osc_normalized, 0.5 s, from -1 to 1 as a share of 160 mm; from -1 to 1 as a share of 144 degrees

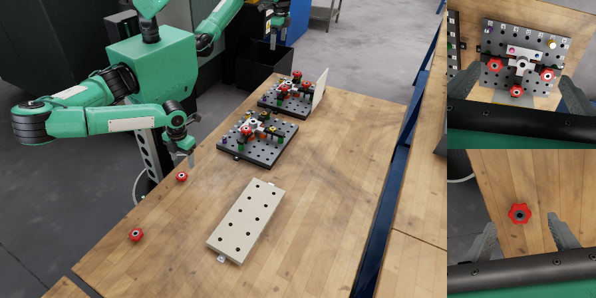R 450 -243 95, 0 1 -100, 99 13 0, 72. L 386 453 286, 0 -1 -100, -18 98 -1, 110. Base. Camera 1070 -684 824, -50 54 -67, 75 66 -4

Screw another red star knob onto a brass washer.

[-0.025, -0.083, -0.245, 0.001, 0.000, 0.038, -0.30, 0.001, 0.001, -0.001, 0.000, 0.000, 0.000, -1.00, 0.000, 0.000, 0.000]
